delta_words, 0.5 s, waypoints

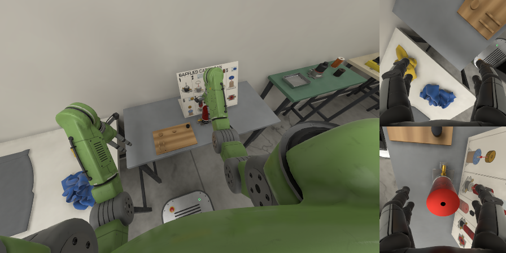R 111 644 529, 0 100 0, -39 0 92, 126, tips 19 -73 147, 18 73 147, -18 72 147, -18 -72 147. L -359 559 289, -10 97 24, 81 22 -54, 126, tips 18 74 147, 18 -74 147, -18 -74 147, -18 74 147. Base. Head -17 57. Camera 755, 0 84 54, 100 0 0

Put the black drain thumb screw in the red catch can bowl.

R left 1 up 12 near 2 ccw 3 close 14t500511500i500489500m500490500r500510500 L right 0 B500500500
